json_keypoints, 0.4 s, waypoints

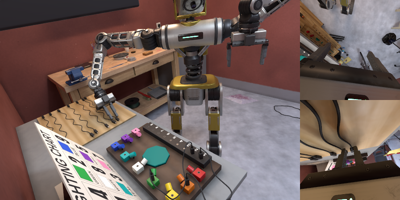R 311 -412 27, 43 56 -71, -80 60 0, 22. L 262 219 260, 0 0 -100, 0 100 0, 110. Base. Camera 1038 44 524, -84 -27 -47, -23 96 -15
{"right": {"points": [259.9, -479.5, 112.2, 328.1, -424.7, 27.5, 294.8, -399.5, 27.3]}, "left": {"points": [262.0, 218.6, 380.0, 262.0, 283.5, 260.0, 262.0, 153.5, 260.0]}, "base": [0.0, 0.0, 0.000]}

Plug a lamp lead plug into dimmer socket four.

{"right": {"points": [257.4, -469.1, 111.3, 325.5, -414.3, 26.5, 292.2, -389.1, 26.3]}, "left": {"points": [261.8, 218.6, 380.0, 261.8, 283.6, 260.0, 261.8, 153.6, 260.0]}}
